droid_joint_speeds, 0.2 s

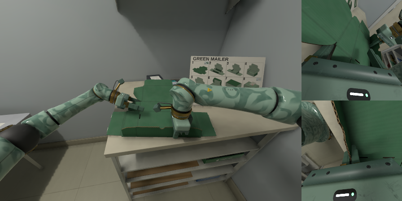R joints 115 23 -95 100 -118 104 -52, 525 -67 849, 2 0 -100, 100 10 2, 3. L joints 85 39 -64 73 -68 71 -68, 656 105 896, 9 -93 -36, -91 -22 35, 104. Torso joints 163. Base. Head 6 34. Camera 239 9 1212, 82 9 -56, 11 -99 0

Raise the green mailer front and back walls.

[0.00, 0.00, 0.00, 0.00, 0.00, 0.00, 0.00, 1.00, -0.21, 0.13, 0.12, 0.29, -0.16, -0.10, -1.27, 0.05, 0.000, 0.000, 0.000, 0.00, 0.00, 0.00]
